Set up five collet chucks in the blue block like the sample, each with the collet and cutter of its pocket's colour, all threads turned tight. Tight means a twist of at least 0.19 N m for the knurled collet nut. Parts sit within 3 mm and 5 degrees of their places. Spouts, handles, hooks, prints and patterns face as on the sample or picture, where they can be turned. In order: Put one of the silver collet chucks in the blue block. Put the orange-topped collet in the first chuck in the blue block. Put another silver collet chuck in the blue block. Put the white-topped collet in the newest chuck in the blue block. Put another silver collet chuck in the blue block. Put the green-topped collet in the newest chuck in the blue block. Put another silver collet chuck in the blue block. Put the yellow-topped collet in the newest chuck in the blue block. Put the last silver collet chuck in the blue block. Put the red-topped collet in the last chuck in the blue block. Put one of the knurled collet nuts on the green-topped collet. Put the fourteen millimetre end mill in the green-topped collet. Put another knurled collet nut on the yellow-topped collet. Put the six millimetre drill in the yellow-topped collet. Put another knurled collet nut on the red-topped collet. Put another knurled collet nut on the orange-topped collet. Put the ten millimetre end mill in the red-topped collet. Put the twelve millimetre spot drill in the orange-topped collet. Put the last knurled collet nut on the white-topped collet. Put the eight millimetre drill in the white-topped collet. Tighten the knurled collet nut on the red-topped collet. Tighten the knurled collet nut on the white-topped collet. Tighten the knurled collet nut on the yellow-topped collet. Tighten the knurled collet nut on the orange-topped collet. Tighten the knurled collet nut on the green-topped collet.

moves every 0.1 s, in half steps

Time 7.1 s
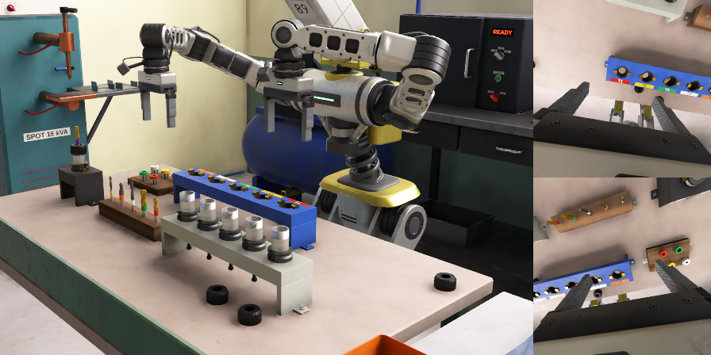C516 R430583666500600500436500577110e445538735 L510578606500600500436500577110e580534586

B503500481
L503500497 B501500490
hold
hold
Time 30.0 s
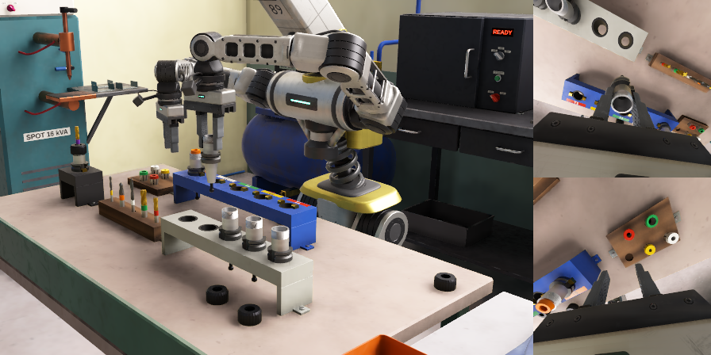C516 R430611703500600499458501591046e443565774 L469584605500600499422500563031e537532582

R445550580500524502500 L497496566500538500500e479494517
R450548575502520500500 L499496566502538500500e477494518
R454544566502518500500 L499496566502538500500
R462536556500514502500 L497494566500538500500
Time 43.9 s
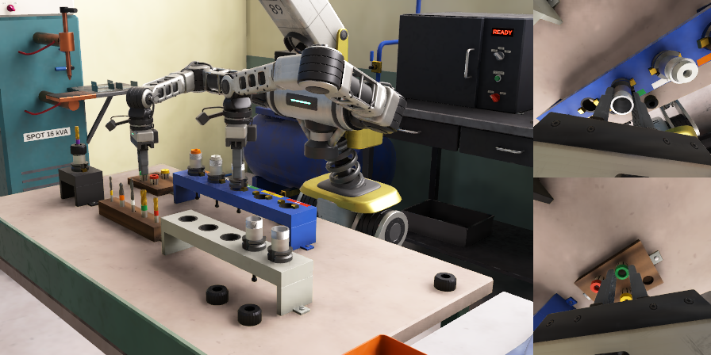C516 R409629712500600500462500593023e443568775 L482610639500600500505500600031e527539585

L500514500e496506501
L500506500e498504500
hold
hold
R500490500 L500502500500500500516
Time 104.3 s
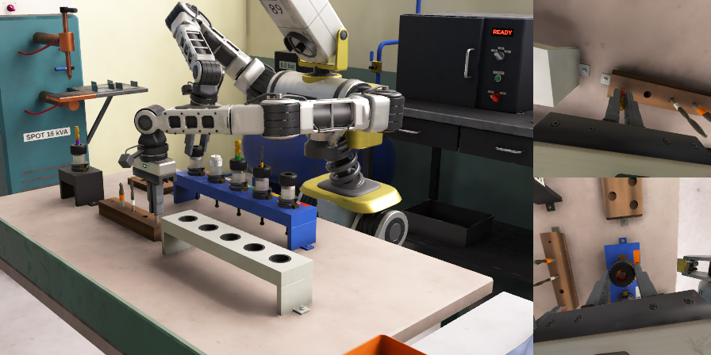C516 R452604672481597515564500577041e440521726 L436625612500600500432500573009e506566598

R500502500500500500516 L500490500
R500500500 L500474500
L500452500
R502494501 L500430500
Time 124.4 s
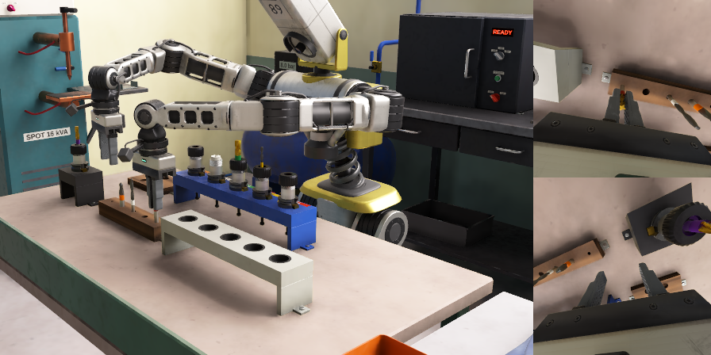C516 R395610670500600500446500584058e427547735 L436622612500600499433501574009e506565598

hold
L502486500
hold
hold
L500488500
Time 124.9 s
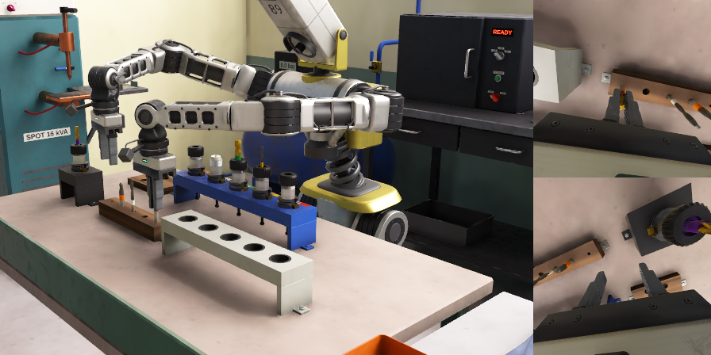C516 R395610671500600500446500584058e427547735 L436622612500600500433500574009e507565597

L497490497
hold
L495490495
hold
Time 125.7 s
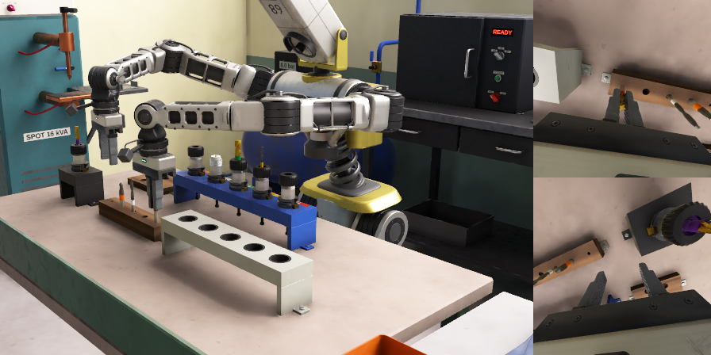C516 R395610671500600500446500584058e427547735 L436622612499600500433499574009e506565597

L516486488
L514486489
L508486492
L501486498
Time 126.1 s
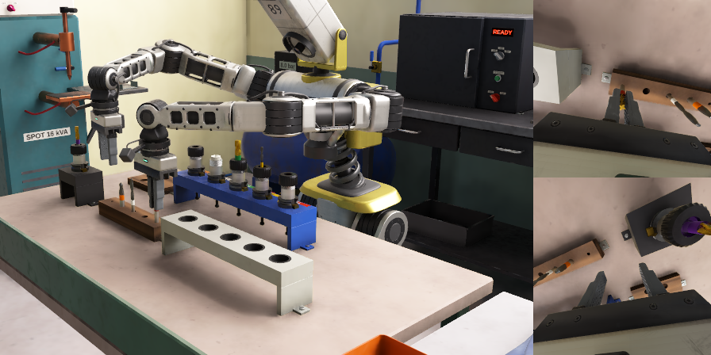C516 R395610671500600500446500584058e427547735 L436622612498600501433498574009e508565595

L495486505
L491486512
L489486515
hold
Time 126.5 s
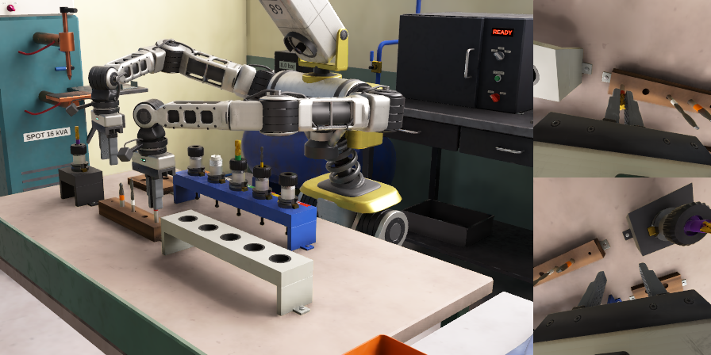C516 R395610670500600500446500584058e427547735 L435622612501600499432502574009e506565599

L494486508
R499500504 L499486504
L507486496
R502498501 L514486489
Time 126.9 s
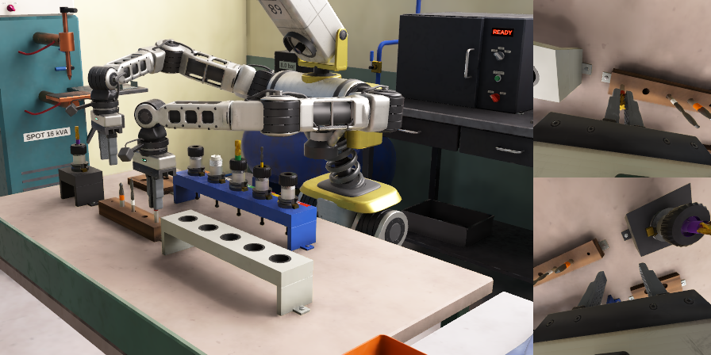C516 R395610671500600500446500584058e427547735 L436622612499600500433500574009e506564597

R504498499 L515486486
hold
L508486492
L503486497
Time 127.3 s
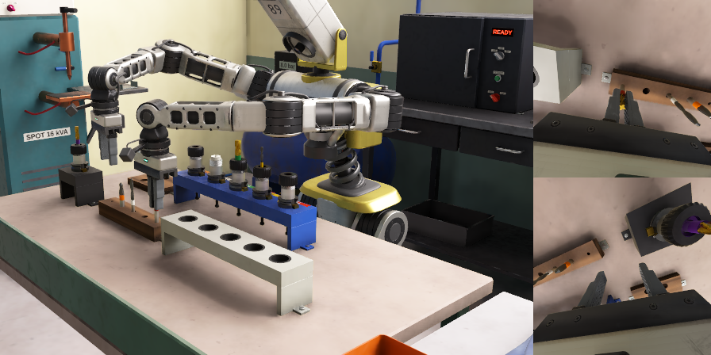C516 R395610671500600500446500584058e427547735 L436622612498600501433498575009e508564595

L497486505
L491486512
L489486515
hold
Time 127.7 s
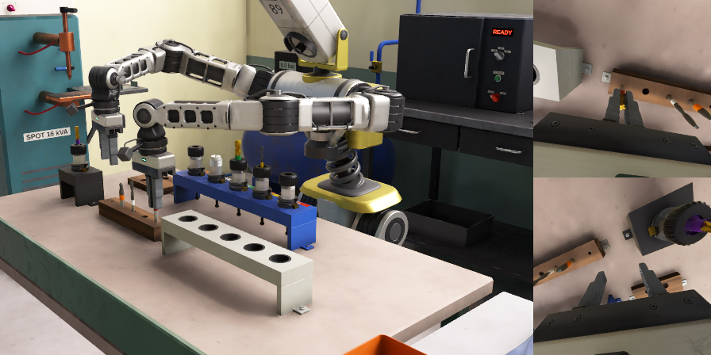C516 R396610670500600500446500584058e427547735 L435622612501600499432502574009e506565599

L497486505
R499500504 L502486500
L504488499
R502498500
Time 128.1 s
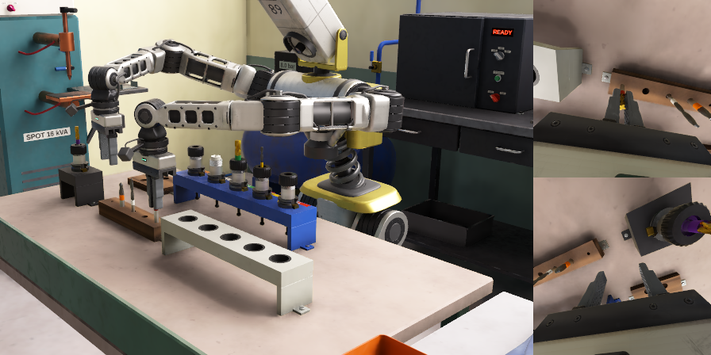C516 R395610671500600500446500584058e427547735 L436622612500600499433500574009e506564597

R502498500
hold
hold
L502498500
L502502500
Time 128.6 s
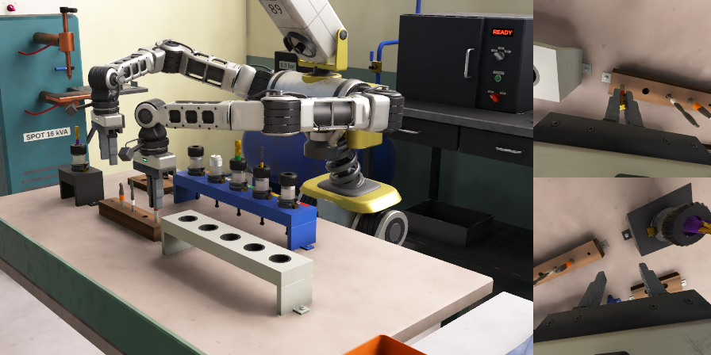C516 R395610671500600500446500584058e427547735 L436622612500600500433500574009e507564597

L502476500
L502448500
L500442502
hold
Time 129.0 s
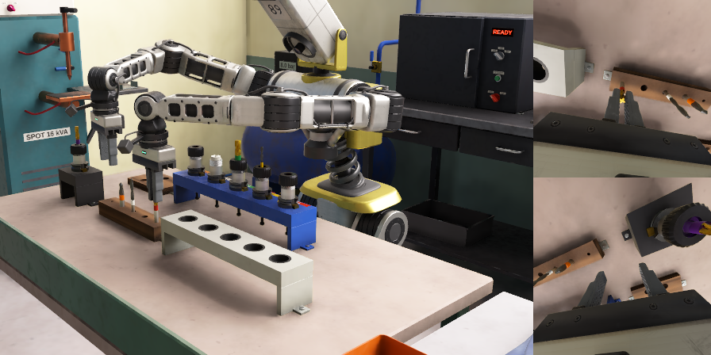C516 R395610671500600500446500584058e427547735 L436616612499600500433500574010e507562597

L502482501
hold
L502490500500500500510
L502494500500500500509
L500496500
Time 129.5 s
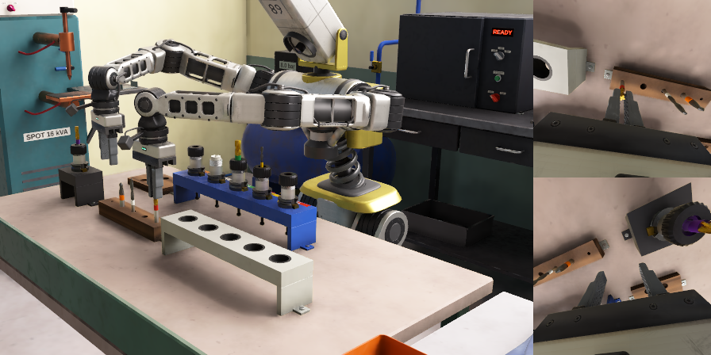C516 R395610671500600500446500584058e427547735 L436615612499600500433500574009e507561597

L500500500
L500506502
L502530501
L502548500
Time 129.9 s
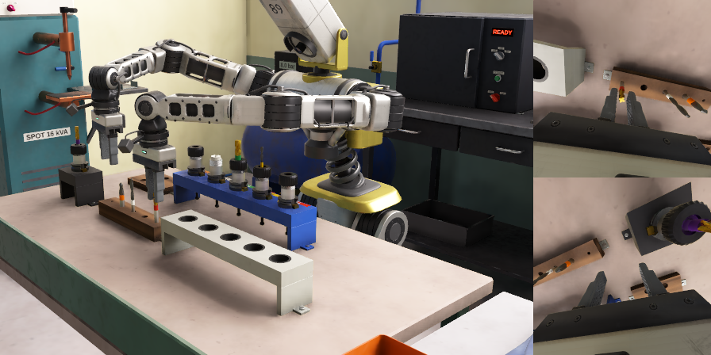C516 R395610671500600500446500584058e427547735 L436619612500600499433500574018e507562598

L501556498
L500552500
L500536500
L500518500
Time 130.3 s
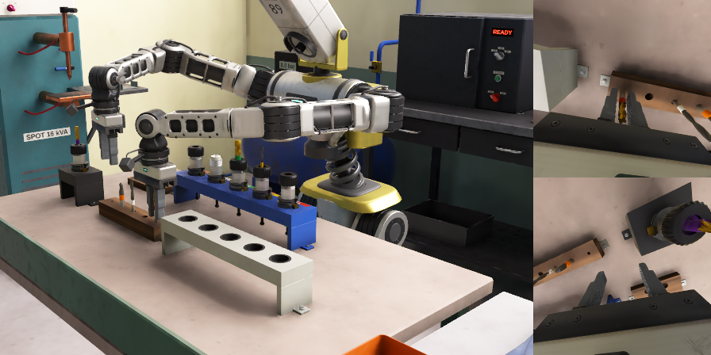C516 R395610671500600500446500584058e427547735 L436628612500600500433500574018e506568597

hold
hold
L500498500500500500482
hold
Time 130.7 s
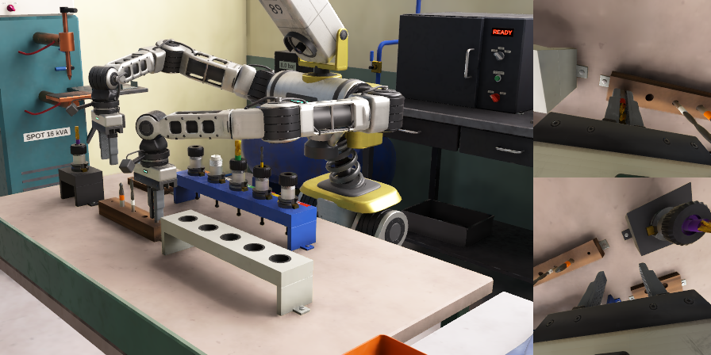C516 R395610671500600500446500584058e427547735 L436628612500600500433500574009e506568597

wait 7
L500494500
L500490500
L500484500
L500480500
L500476500
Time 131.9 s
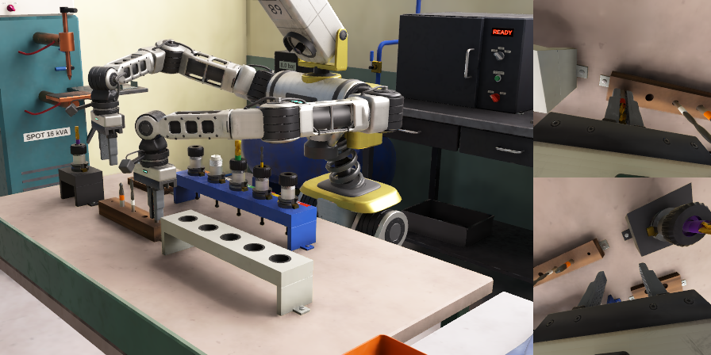C516 R395610671500600500446500584058e427547735 L436628612500600500433500574009e506568597

L500472500
L500468500
L500472500
hold
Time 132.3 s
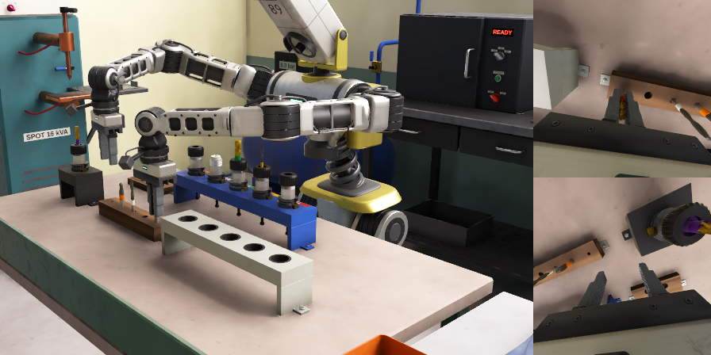C516 R395610671500600500446500584058e427547735 L436626612500600500433500574010e506567597

L502482500
hold
hold
L502488500
L502486500
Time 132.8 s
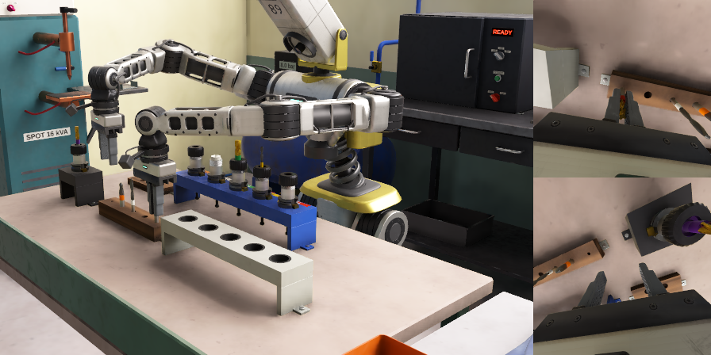C516 R395610671500600500446500584058e427547735 L436626612500600500433500574009e507567597

L502446500
L502406501
L502416501
hold
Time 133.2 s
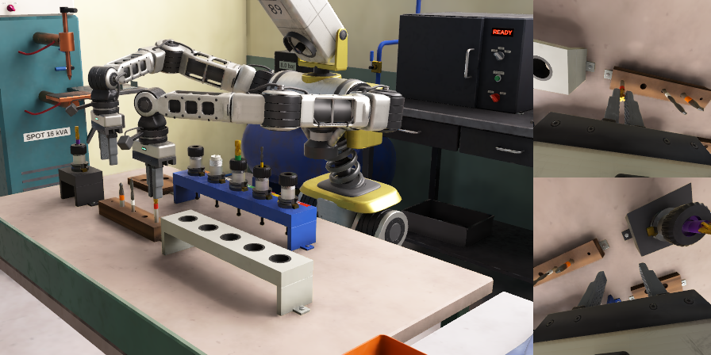C516 R395610671500600500446500584058e427547735 L436615612500600500433500574010e507561597

hold
hold
hold
L500494502500500500510
L500498502500500500509
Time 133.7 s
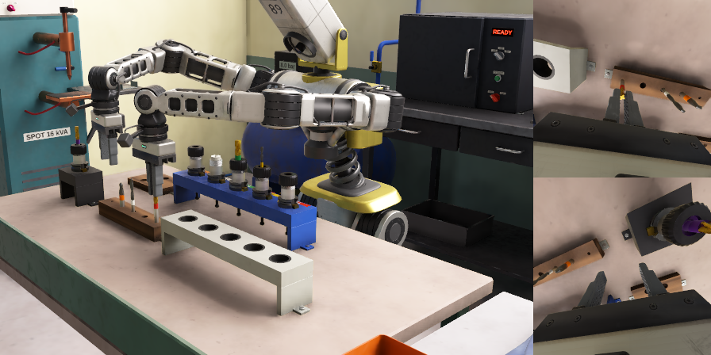C516 R395610671500600500446500584058e427547735 L436614612500600500433500574014e507561598

L502502500
L502514500
L500530500
L500542500
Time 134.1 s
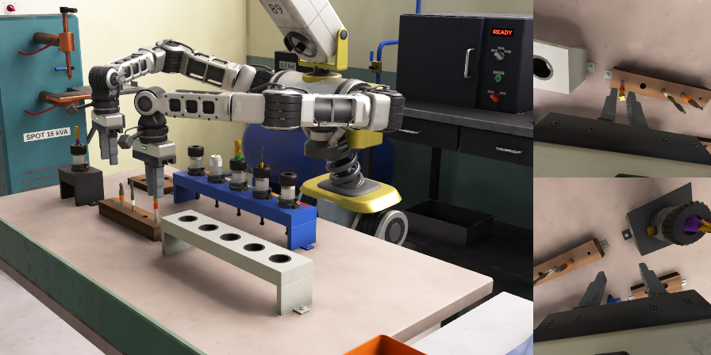C516 R395610671500600500446500584058e427547735 L436616612499600500433500574018e507562598

L502546500
L502540500
L500526500
L500512500
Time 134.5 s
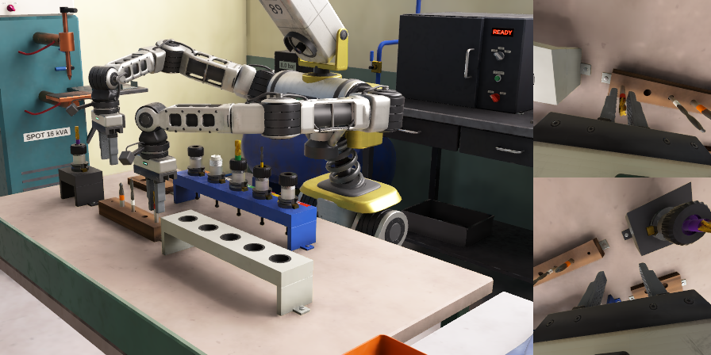C516 R395610671500600500446500584058e427547735 L436624612500600500433500574018e507566597

hold
L500500500
L500500500500500500482
hold
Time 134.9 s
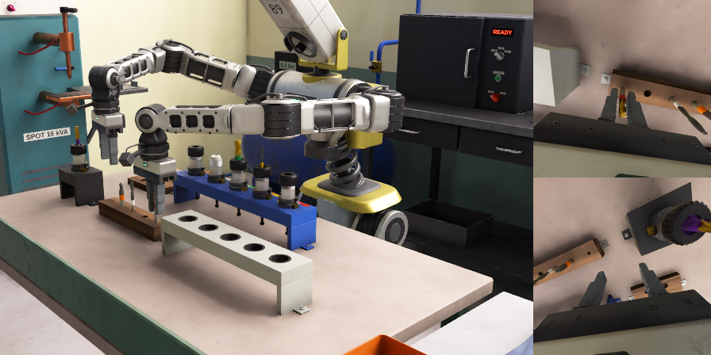C516 R395610671500600500446500584058e427547735 L436625612500600500433500574009e507566597

hold
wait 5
L500492500
L500452500
L500410500
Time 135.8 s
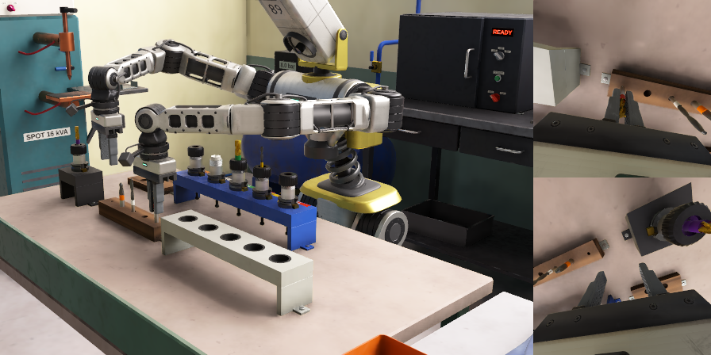C516 R395610671500600500446500584058e427547735 L436623612500600500433500574010e507566597

L500410500
hold
hold
hold
